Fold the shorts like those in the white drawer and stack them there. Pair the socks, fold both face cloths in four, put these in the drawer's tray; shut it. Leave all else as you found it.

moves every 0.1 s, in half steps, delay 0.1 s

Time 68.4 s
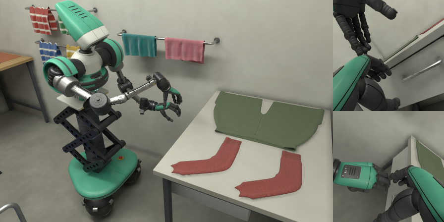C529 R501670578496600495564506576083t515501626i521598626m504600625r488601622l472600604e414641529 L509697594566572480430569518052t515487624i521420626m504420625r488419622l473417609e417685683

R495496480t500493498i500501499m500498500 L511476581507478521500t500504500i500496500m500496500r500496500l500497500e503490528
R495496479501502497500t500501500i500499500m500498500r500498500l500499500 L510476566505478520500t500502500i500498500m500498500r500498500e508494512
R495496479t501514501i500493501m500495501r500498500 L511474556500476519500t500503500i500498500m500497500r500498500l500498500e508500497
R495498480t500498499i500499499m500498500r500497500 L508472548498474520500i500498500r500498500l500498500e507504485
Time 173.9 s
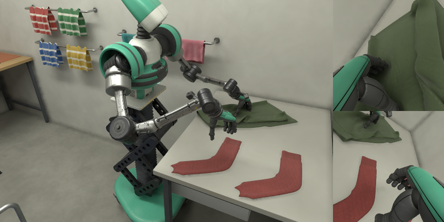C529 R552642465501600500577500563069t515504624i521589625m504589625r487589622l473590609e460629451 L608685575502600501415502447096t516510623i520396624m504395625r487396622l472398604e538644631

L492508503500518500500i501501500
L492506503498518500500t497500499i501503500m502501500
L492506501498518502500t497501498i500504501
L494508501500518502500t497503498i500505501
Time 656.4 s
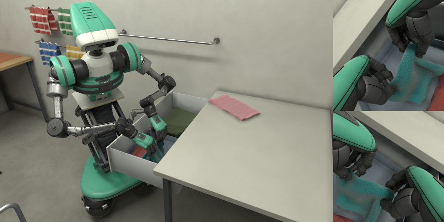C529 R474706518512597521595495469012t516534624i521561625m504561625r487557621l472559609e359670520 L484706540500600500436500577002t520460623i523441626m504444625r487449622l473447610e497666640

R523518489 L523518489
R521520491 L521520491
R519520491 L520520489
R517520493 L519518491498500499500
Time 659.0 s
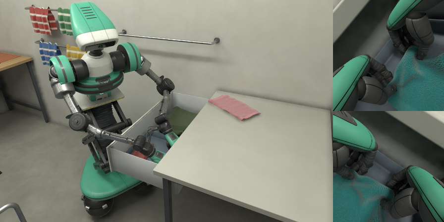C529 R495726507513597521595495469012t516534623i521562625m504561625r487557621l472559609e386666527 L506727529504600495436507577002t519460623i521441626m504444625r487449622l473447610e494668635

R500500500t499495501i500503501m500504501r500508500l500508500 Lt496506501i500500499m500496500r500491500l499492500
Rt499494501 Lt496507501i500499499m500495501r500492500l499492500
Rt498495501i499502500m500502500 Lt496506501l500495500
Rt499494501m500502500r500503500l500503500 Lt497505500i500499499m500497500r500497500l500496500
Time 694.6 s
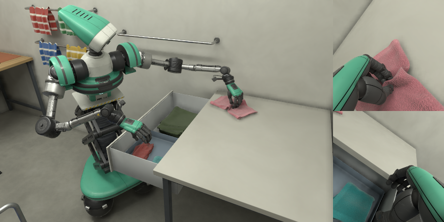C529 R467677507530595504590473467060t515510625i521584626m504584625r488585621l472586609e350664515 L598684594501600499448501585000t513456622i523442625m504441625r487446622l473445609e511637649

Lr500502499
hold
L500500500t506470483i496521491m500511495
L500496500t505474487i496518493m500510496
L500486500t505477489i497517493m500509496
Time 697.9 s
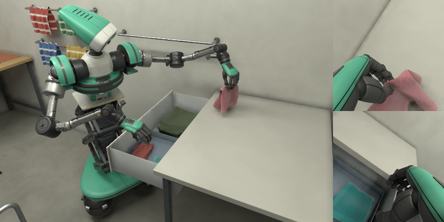C529 R467677507530595504590473467060t515510625i521584626m504584625r488585621l472586609e350664515 L585645581499600501448499586001t513457623i521441626m504441626r488447622l473446609e514627650

hold
hold
hold
hold
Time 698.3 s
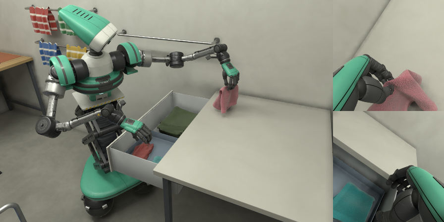C529 R467677507530595504590473467060t515510625i521584626m504584625r488585621l472586609e350664515 L585646580499600501448499586001t513457623i521441626m504441626r488447622l473446609e514627650

hold
hold
hold
hold
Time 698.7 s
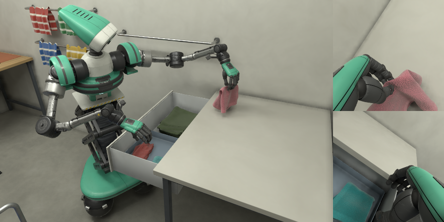C529 R467677507530595504590473467060t515510625i521584626m504584625r488585621l472586609e350664515 L585646581499600501448499586001t513457623i521441626m504441626r488447622l473446609e514627650

hold
hold
hold
hold
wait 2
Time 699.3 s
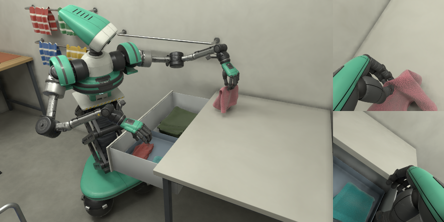C529 R467677507530595504590473467060t515510625i521584626m504584625r488585621l472586609e350664515 L585646581499600501448499586001t513457623i521441626m504441626r488447622l473446609e514627650

hold
hold
L498498498
L493498487
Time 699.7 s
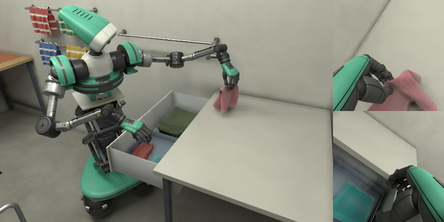C529 R467677507530595504590473467060t515510625i521584626m504584625r488585621l472586609e350664515 L585646580499600501448499586001t513457623i521441626m504441626r488447622l473446609e514627650

L484498473
L475496460500502500500
L469496451
L465496448500502498500
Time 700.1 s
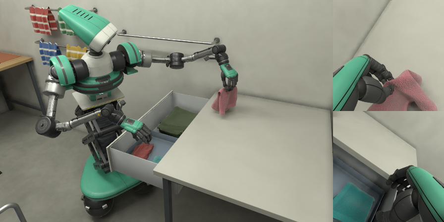C529 R467677507530595504590473467060t515510625i521584626m504584625r488585621l472586609e350664515 L581645574499600501449499586001t513457623i521441626m504441626r488447622l473446609e514628648

L463498450500502498500
L462498453500502500500
L460498455500504500500
L458498456
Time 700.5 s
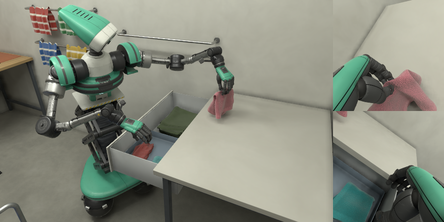C529 R467677507530595504590473467060t515510625i521584626m504584625r488585621l472586609e350664515 L573645563500600501450499587001t513457623i521441626m504441626r488447622l473446609e514630644

L458498458498502500500
L459498460498502500500
L459500462500502500500
L457500462500504500500
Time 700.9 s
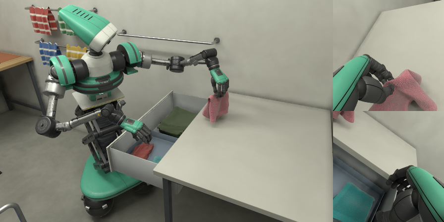C529 R467677507530595504590473467060t515510625i521584626m504584625r488585621l472586609e350664515 L564645554500600500452500588001t513457623i521441626m504441626r488448622l473446609e514632641

L458498464
L456498466
L454498467500498500500
L450500466
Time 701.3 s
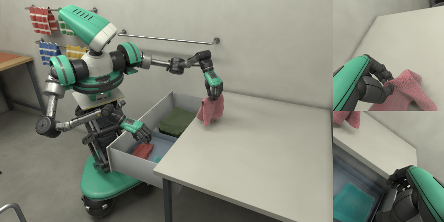C529 R467677507530595504590473467060t515510625i521584626m504584625r488585621l472586609e350664515 L555645547500600500453500588001t513457623i521441626m504441626r488448622l473446609e514634638

L446500466500498500500
L442498469e500502488
L441498470500498500500e500502488
L439500472
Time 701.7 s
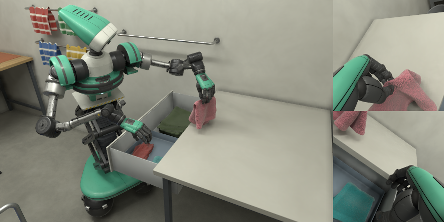C529 R467677507530595504590473467060t515510625i521584626m504584625r488585621l472586609e350664515 L543645540500600500452500588001t513457623i521441626m504441626r488448622l473446609e514635634

L438502476500498500500
L439500480
L439500484500498500500
L441502490500498500500
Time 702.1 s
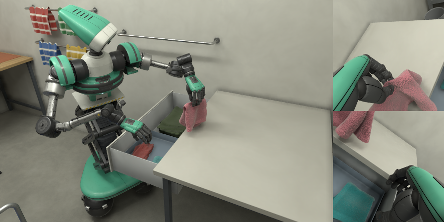C529 R467677507530595504590473467060t515510625i521584626m504584625r488585621l472586609e350664515 L530645535500600500451500587001t513457623i521441626m504441626r488448622l473446609e513636631

L443502493500498500500
L449502500500498500500
L452502506500496500500
L451508512500494502500
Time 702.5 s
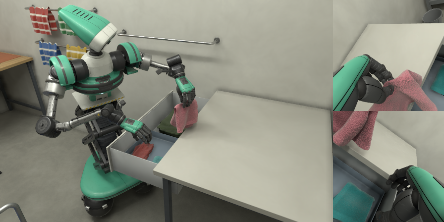C529 R467677507530595504590473467060t515510625i521584626m504584625r488585621l472586609e350664515 L518646534500600500449500586001t513457623i521441626m504441626r488448622l473446609e513638629

L450514515500494502500
L452524516500494500500
L450530516500494500500
L451536518500492500500
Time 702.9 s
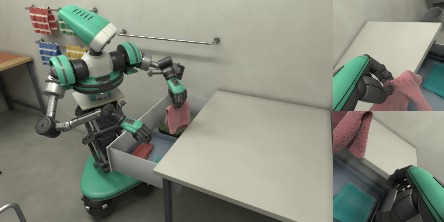C529 R467677507530595504590473467060t515510625i521584626m504584625r488585621l472586609e350664515 L506651537500600500444500583001t513457623i521442626m504441626r488447622l473446609e512641632

L453538518500492500500
L455540518500494500500
L457542517502494500500
L461542518502492502500e496510511
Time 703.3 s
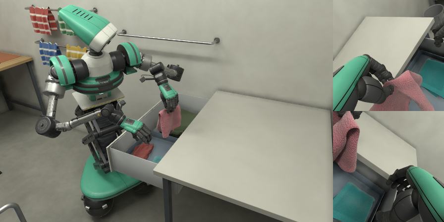C529 R467677507530595504590473467060t515510625i521584626m504584625r488585621l472586609e350664515 L498658541500600500441500580001t513457623i521442626m504441626r488447622l473446609e511644634

L465542518500492502500
L469542519500492500500
L471544518500492500500
L473546520500490500500
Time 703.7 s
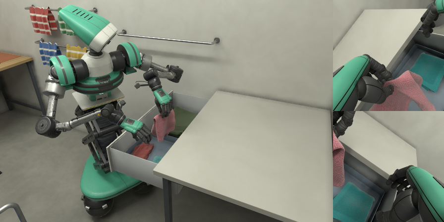C529 R467677507530595504590473467060t515510625i521584626m504584625r488585621l472586609e350664515 L491668545500600500436500577001t512457623i521442626m504441626r488447622l473446609e510646637

L475548519500490500500
L478550521500490500500
L480552523500492500500
L483554524500492500500
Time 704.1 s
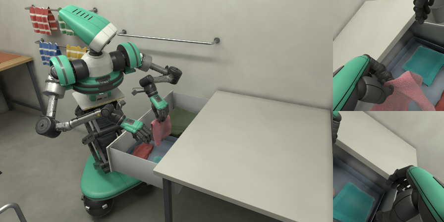C529 R467677507530595504590473467060t515510625i521584626m504584625r488585621l472586609e350664515 L486679549500600500430500572001t512457623i521442626m504441626r488447622l473446609e508650640

L486552521500490500500
L490546519500492500500
L491536514500494500500
L495518507
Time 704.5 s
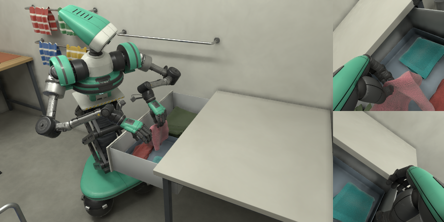C529 R467677507530595504590473467060t515510625i521584626m504584625r488585621l472586609e350664515 L483689553500600500426500568001t512457623i521442626m504441626r488447622l473446609e505653645

L498504502
hold
hold
hold
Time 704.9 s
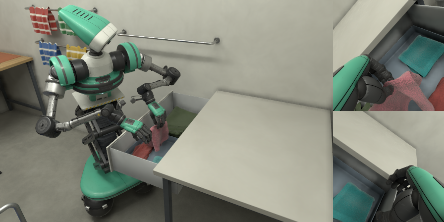C529 R467677507530595504590473467060t515510625i521584626m504584625r488585621l472586609e350664515 L483691554500600500426500567001t512457623i521442626m504441626r488447622l473446609e505654646

hold
hold
hold
hold
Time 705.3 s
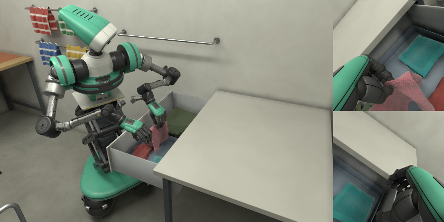C529 R467677507530595504590473467060t515510625i521584626m504584625r488585621l472586609e350664515 L483691554500600500426500567001t512457623i521442626m504441626r488447622l473446609e505654646

hold
hold
hold
hold
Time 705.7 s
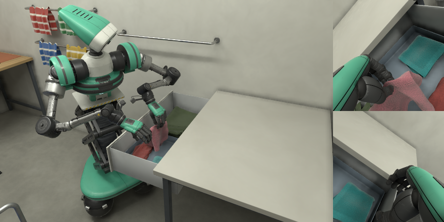C529 R467677507530595504590473467060t515510625i521584626m504584625r488585621l472586609e350664515 L483691554500600500426500567001t512457623i521442626m504441626r488447622l473446609e505654646

hold
hold
hold
hold
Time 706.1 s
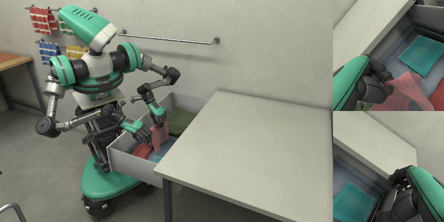C529 R467677507530595504590473467060t515510625i521584626m504584625r488585621l472586609e350664515 L483691554500600500426500567001t512457623i521442626m504441626r488447622l473446609e505654646

hold
hold
hold
hold
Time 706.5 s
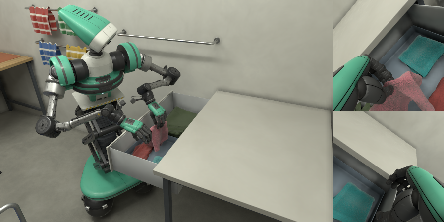C529 R467677507530595504590473467060t515510625i521584626m504584625r488585621l472586609e350664515 L483691554500600500426500567001t512457623i521442626m504441626r488447622l473446609e505654646

hold
L500500500498500500500t505485494i499512495m500507497
L500500500496498503500t504488496i499511496m500506498
L500500500493496506500t504490497i499510497
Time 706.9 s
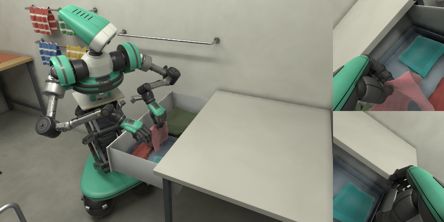C529 R467677507530595504590473467060t515510625i521584626m504584625r488585621l472586609e350664515 L483691554499600499426500567001t512457623i521442626m504441626r488447622l473446609e505653646

L500498500491496508500t504491497i499509497m501505498
L500498500489496508500t504491497l500501500
L500500500489494508500t504492497i499508497r500502499
L502500500489494508500t504492498
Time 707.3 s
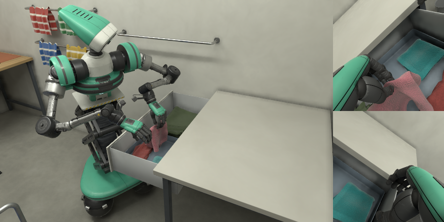C529 R467677507530595504590473467060t515510625i521584626m504584625r488585621l472586609e350664515 L482691553494600493424500565002t512458623i521442626m504441626r488447622l473446609e505652649

L502498500489496508500t503493498
L500500500489496508500e504482518
L500500500491496508500
L500500500493496506500i499507498
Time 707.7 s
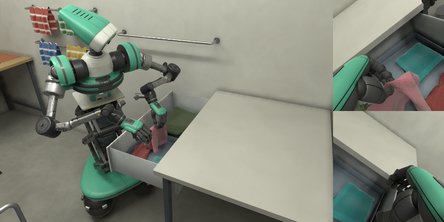C529 R467677507530595504590473467060t515510625i521584626m504584625r488585621l472586609e350664515 L483691553488598485422500562002t512459624i521442626m504441626r488448622l473447609e505650653

L500500500493496506500
hold
hold
hold
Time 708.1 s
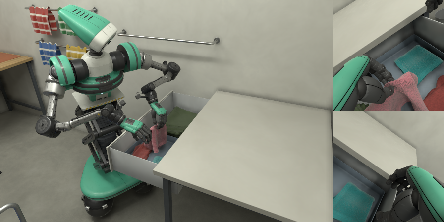C529 R467677507530595504590473467060t515510625i521584626m504584625r488585621l472586609e350664515 L482691553485597481420500560002t512459624i521442626m504441626r488448622l473447609e505648655

hold
hold
hold
hold
hold
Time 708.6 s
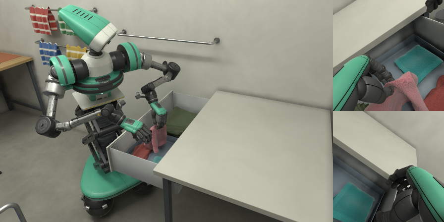C529 R467677507530595504590473467060t515510625i521584626m504584625r488585621l472586609e350664515 L483691553486597481420500560002t512459624i521442626m504441626r488448622l473447609e505648655

L500500502502498498500t504489497i499509497m500506498
L498500502505494497500t504487495i499510496
L498500500507490496500
L498504500509486494500m500507497l499501500
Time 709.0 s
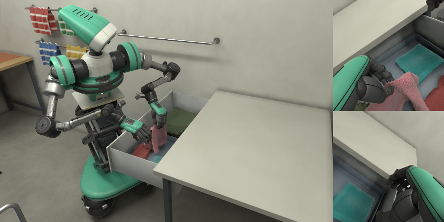C529 R467677507530595504590473467060t515510625i521584626m504584625r488585621l472586609e350664515 L483691553487598482419500559002t512459624i521442626m504441626r488448622l473447609e505649654

L500508502509484494500
L500508502509486494500
L500508502511486494500
L498512502511486494500
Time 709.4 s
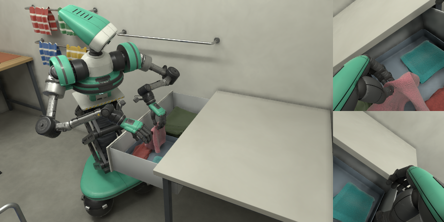C529 R467677507530595504590473467060t515510625i521584626m504584625r488585621l472586609e350664515 L483693553493599489413500549002t512459623i521443626m503441626r488448622l472448609e503656646

L500514502509486494500
L500516502507486494500
L502522502505488497500
L502528502505490497500
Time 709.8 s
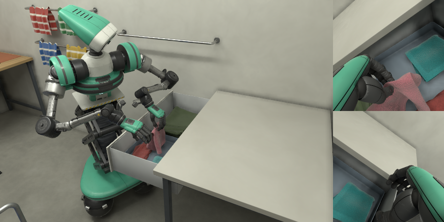C529 R467677507530595504590473467060t515510625i521584626m504584625r488585621l472586609e350664515 L483696554497600494409500541002t512459623i521443626m503441626r488448622l472448609e501660642

L504528501504492499500
L506524499502494500500
L511522496
L515520493
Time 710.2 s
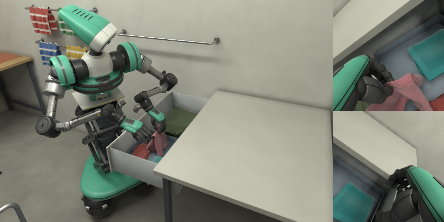C529 R467677507530595504590473467060t515510625i521584626m504584625r488585621l472586609e350664515 L484702554499600497406500535002t511459623i521443626m503441626r488448622l472448609e499662641

L520516490
L524514487
L526514486
L526514486
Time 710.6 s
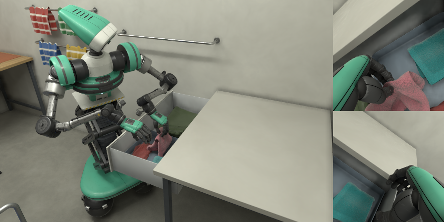C529 R467677507530595504590473467060t515510625i521584626m504584625r488585621l472586609e350664515 L489706552499600497406500535002t511459623i521443626m503441626r488448622l472448609e499662641

L524514489e507494494
L524516489
L522518489
L520516490
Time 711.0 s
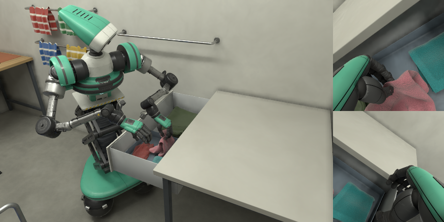C529 R467678507530595504590473467060t515510625i521584626m504584625r488585621l472586609e350664515 L494709549499600497406500535002t511459623i521443626m503441626r488448622l472448609e500661640

L518516490
L518516490
L511510494
L504504499
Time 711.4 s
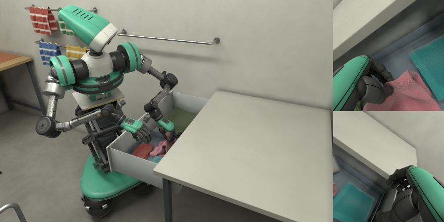C529 R467677507530595504590473467060t515510625i521584626m504584625r488585621l472586609e350664514 L498713547499600497406500535002t511459623i521443626m503441626r488448622l472448609e500662640

hold
hold
hold
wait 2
L502500500502504500500
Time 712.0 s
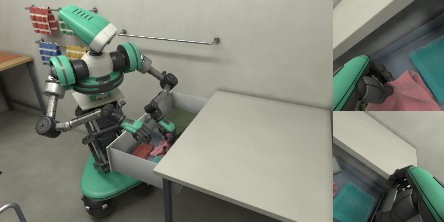C529 R467677507530595504590473467060t515510625i521584626m504584625r488585621l472586609e350664514 L498713547499600497406500535002t511459623i521443626m503441626r488448622l472448609e500662640

L505502497502508500500
L511506494500510500500
L513508493500512500500
L513510493500514498500
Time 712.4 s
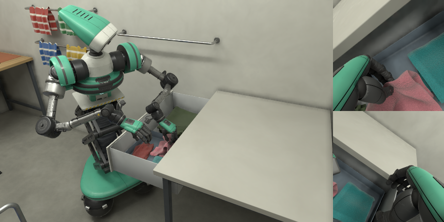C529 R467677507530595504590473467060t515510625i521584626m504584625r488585621l472586609e350664514 L500714546499600498409500540002t511459623i521443626m503441626r488448622l472448609e500661640

L513510493502516498500
L513510493502516500500
L515510493500514500500
L515512493500514500500
